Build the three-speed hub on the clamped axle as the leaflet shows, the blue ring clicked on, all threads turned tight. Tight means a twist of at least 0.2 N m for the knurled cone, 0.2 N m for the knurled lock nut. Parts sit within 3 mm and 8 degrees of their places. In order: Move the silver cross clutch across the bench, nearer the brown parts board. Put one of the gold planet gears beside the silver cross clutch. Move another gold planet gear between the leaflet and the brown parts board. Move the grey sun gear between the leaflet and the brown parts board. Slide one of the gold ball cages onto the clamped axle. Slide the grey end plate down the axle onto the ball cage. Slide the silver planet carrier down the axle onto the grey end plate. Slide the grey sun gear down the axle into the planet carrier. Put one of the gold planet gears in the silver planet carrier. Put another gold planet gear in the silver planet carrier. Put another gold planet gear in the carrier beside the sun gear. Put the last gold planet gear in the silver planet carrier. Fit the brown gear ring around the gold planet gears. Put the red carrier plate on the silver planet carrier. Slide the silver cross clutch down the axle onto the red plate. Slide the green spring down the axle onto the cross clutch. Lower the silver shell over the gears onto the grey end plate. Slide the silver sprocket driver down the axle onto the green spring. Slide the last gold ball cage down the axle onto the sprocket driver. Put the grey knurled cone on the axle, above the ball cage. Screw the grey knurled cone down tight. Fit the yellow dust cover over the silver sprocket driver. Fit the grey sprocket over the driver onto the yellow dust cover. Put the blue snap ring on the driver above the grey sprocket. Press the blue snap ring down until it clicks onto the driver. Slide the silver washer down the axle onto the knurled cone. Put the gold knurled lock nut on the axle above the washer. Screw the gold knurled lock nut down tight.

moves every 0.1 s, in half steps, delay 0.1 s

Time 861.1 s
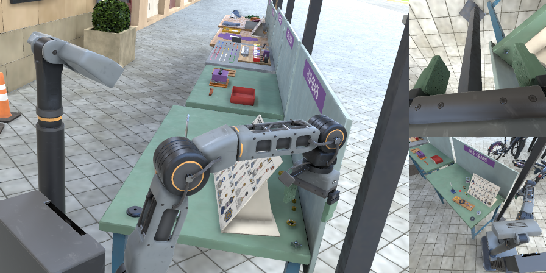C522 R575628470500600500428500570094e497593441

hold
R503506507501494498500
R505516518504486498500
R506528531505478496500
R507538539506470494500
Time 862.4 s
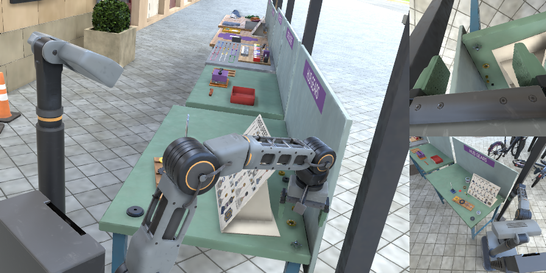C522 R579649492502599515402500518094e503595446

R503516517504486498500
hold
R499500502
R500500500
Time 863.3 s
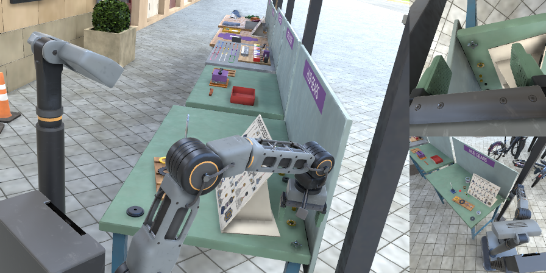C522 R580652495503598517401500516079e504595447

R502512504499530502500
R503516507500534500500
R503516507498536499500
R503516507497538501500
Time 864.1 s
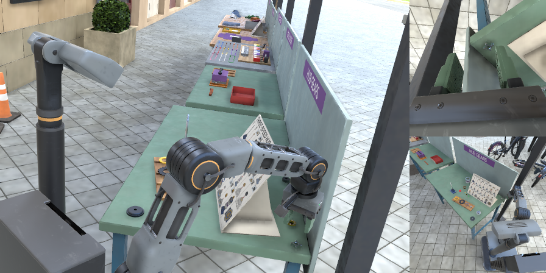C522 R581658497510599512421500561049e504596449

R503520509499538502500
R503520509497538501500
R505522511499538502500
R505522511499538502500
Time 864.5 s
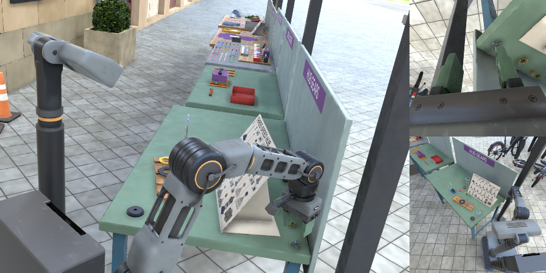C522 R582662499511599508440500580049e506597451

R504524512500538500500
R504526515500536500500
R507528519499536502500
R507530522499538502500
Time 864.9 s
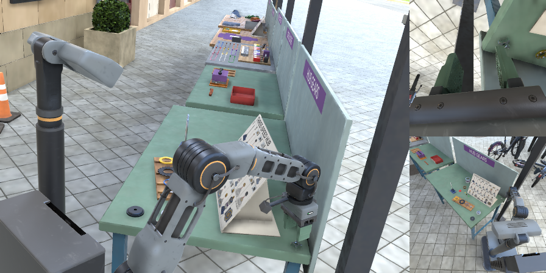C522 R583668502513599505464500593049e509598454

R508532524500538500500
R508532527500536500500
R510530528500534500500
R510532528500532500500
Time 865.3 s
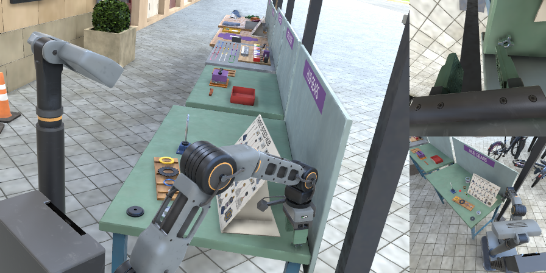C522 R584673507513599502487500599049e512601458

R509530530500530500500
R509530530500528500500
R510528531500526500500
R510526528500522500500
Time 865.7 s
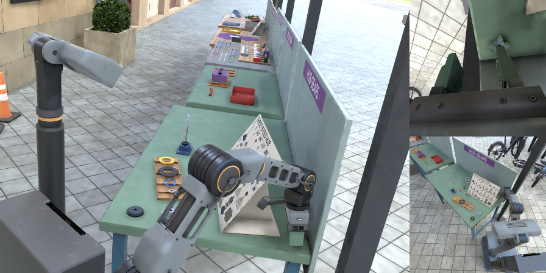C522 R586681514512599498512500599049e518606464

R508522524500518500500
R505516518501514498500
R502510511501510498500
hold
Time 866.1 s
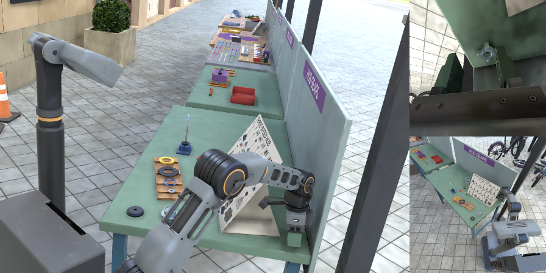C522 R588685519512599497524500597049e520609468

hold
R501502503502498501500
R503510509502496501500
R506520516500494500500
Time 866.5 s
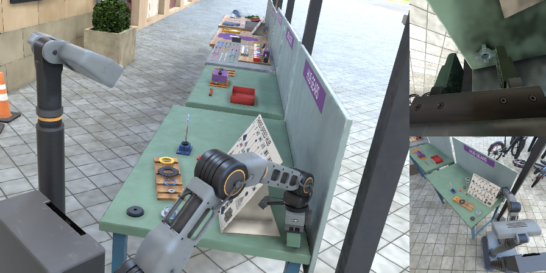C522 R588685519512599497525500597049e521610468

R505528513500494500500
R501526506
R500518500
R500506500
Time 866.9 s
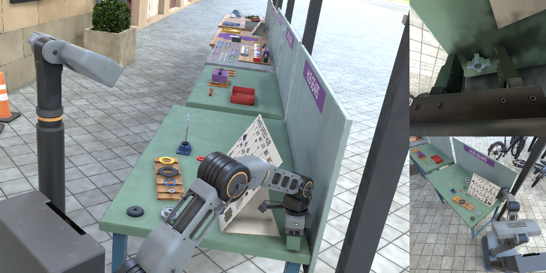C522 R588691521512599498522500598049e522612470

hold
R500500500500500500495
hold
hold
hold
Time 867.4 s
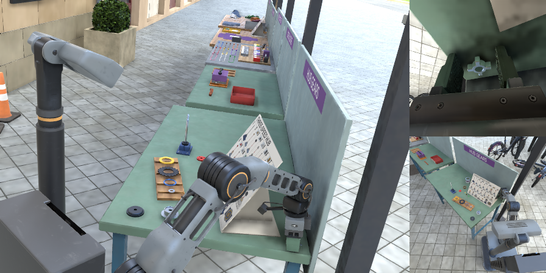C522 R588691521512599498522500598044e522612470

R500500500500500500495
hold
R500500500500500500495
hold
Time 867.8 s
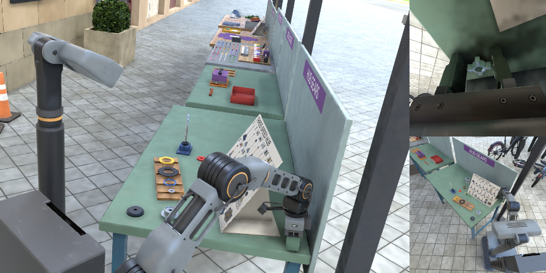C522 R588691521512599498522499598034e522612470

R500500500500500500495
hold
R500500500500500500495
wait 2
R497486491501498503500
R489470478499496504500
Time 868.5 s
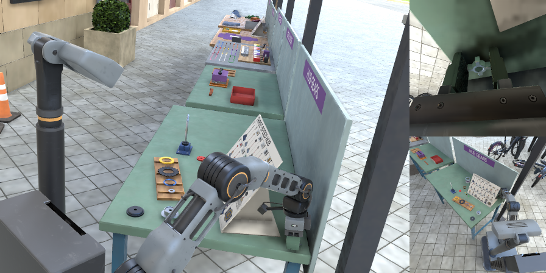C522 R588691521512599498522500598033e522611470

R477468455500490507500
R463476436502484511500
R449484422503478514500
R432484422501474513500
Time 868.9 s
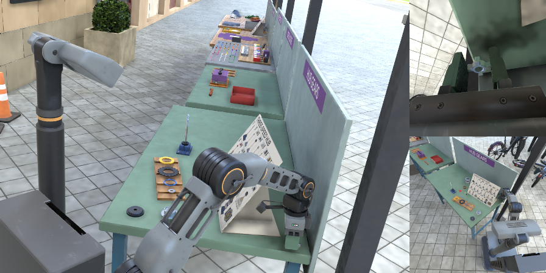C522 R583685511506600500513499599033e516603461

R413482451500470507500
R397476484500468500500
R393474515499468494500
R394476532500468493500
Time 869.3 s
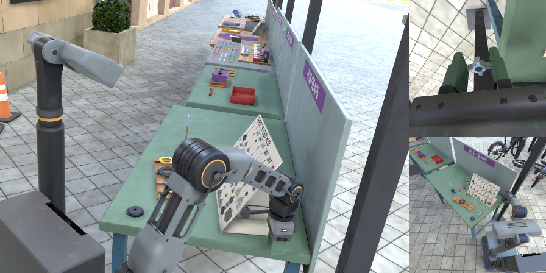C522 R564681502503600501492499600033e501595452

R398480544500468493500
R397482549502470494500
R400486558502474494500
R405492566503476495500
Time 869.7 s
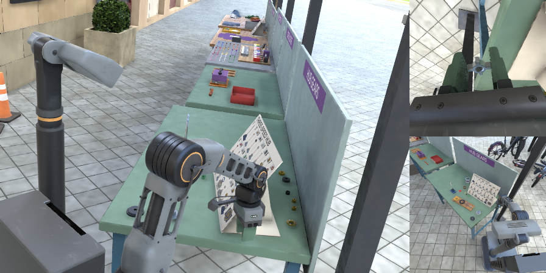C522 R543677511509600503470500595033e491593448

R413502574502482497500
R420508579501488498500
R427514586500492500500
R431520591
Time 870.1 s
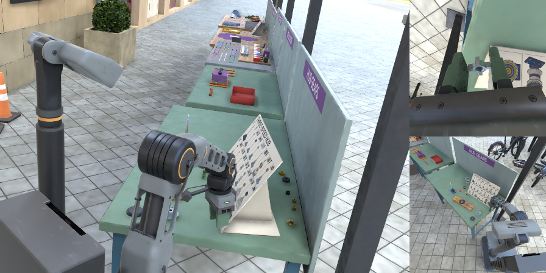C522 R525677526511599504459500591033e489594454

R436528592502498501500
R441536588503498499500
R455544571
R467548548
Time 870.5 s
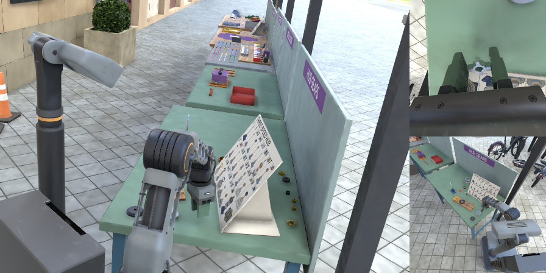C522 R512683544511599505457500590033e489598467

R482540526
R492528512
hold
R500504500
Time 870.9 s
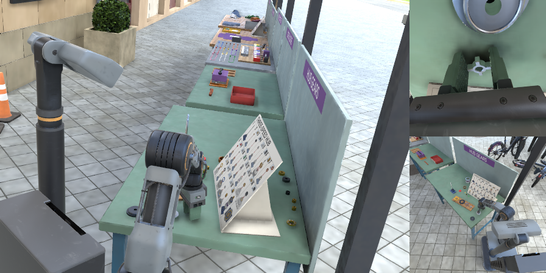C522 R509691548511599505457500590033e489601472

hold
hold
R500502500500500500513
hold
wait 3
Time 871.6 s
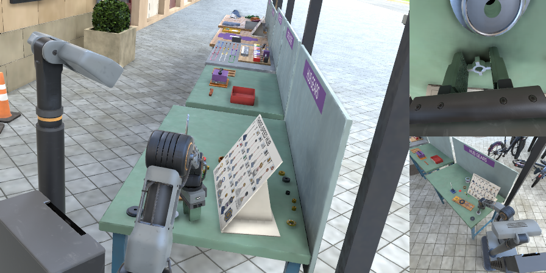C522 R509691549511599506457499590042e489601472

hold
R499490497
R501472496500498500500
R496454488500496500500
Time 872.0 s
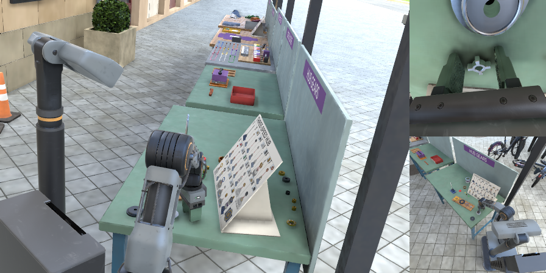C522 R509688548511599506457500590046e489600471

R491446477500492500500
R481450456500484500500
R471462432500476500500
R457478418500472500500
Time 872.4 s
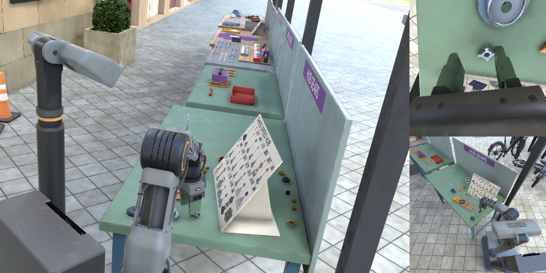C522 R505679539510599507448499585046e487595459

R439492412498470499500
R427502412497470501500
R420506415499472502500
R420508419499474502500
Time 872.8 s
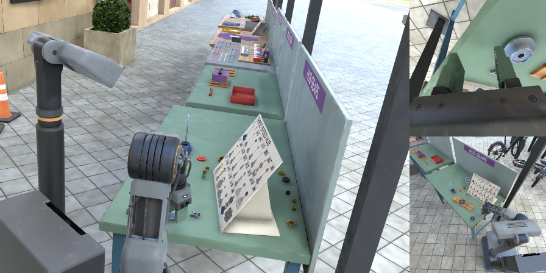C522 R493678523509599508433500574046e483592445

R422508426500476500500
R433508438500480500500
R449508454499484502500
R466506472499490502500
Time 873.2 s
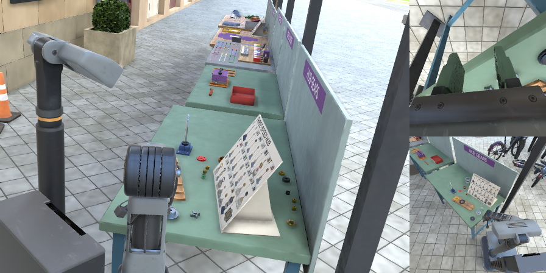C522 R478679508507599510421500561046e483592427

R485504487
R495500497
hold
hold
hold
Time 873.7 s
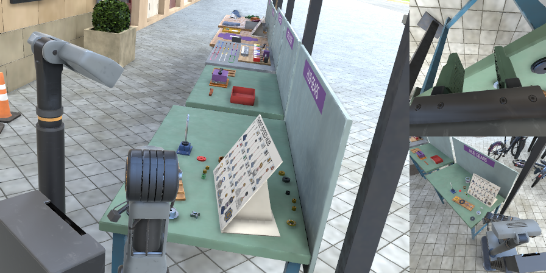C522 R476680506507599510420499560046e484592426

hold
R500496500
R500486500e501484503
R500472500e501470503
R500462500e499458504
R500456500e500456500
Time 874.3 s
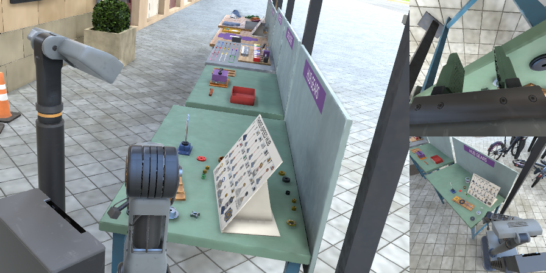C522 R476676506507599510420499560046e484587426

R500446500e499456497
R500444500e501456496
R500450500e501456498
R500456500e499456502
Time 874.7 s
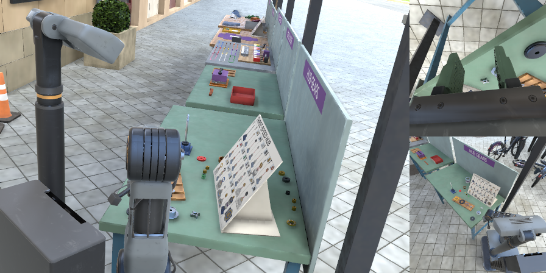C522 R476665506507599510420499560046e484577425

R500458500e499456502
R500456500e499456502
R500454500e500456500
R500458500e499456502
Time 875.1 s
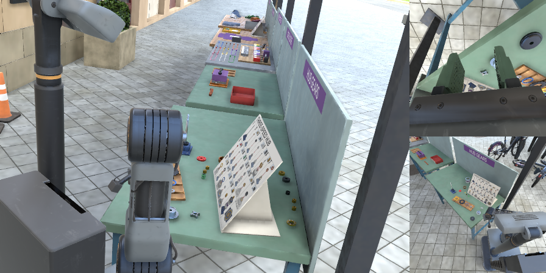C522 R476655506507599510420499560046e484568425

R500458500e499456502
R500458500e499456502
R502456501e500456500
R501456498e500456500
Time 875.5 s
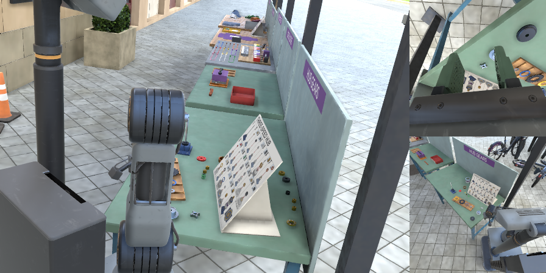C522 R475646506507599510420499560046e484559425

R500456500e500456500
R500456500e500456500
R500456500e499456502
R500456500e499456502
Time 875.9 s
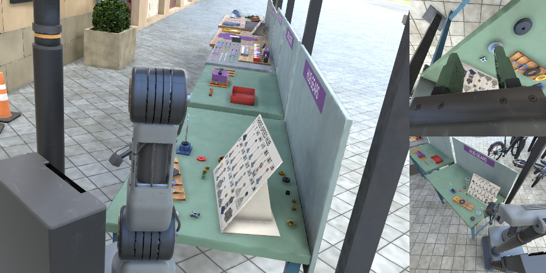C522 R476637506507599510420499560046e484549425

R500458500e499456502
R500464500e499456504
R500474500e500462507
R500486500e499478504
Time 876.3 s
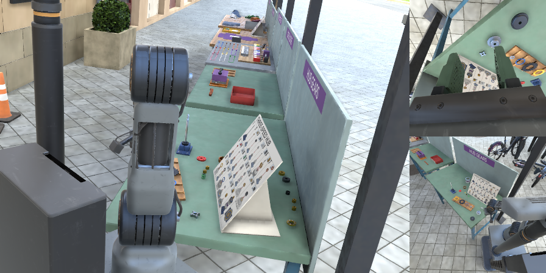C522 R476629506507599510420499560046e484540426

hold
R501500498
hold
hold
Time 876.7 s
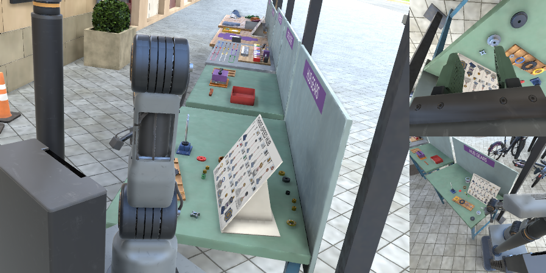C522 R476628506507599510420499560046e484540426

hold
B500500498
B501500493
B502500486
B504500477
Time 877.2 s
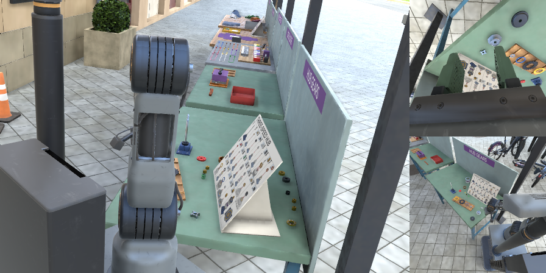C522 R477628506507599510421499561046e484540426

B505500469
R502500501 B506500462
B506500455
B507500449
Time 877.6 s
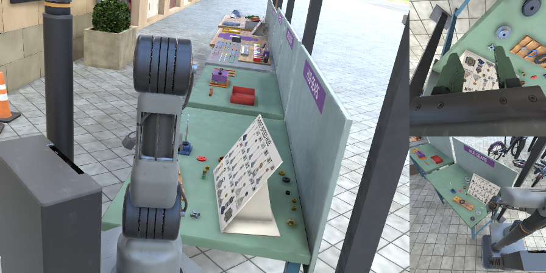C522 R487628507508599509428499569046e486540427

B508500443
B510499438
B511499432
R503498499 B511499427
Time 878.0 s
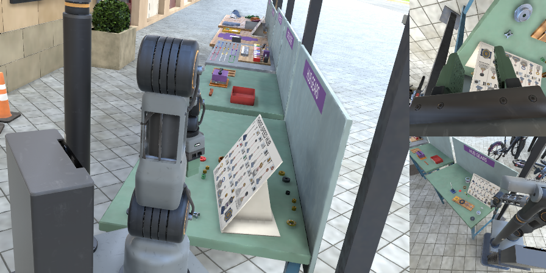C522 R505628505509599507441499581046e489540427

B511499423
B512499420
R500500500 B513499417
B513499415
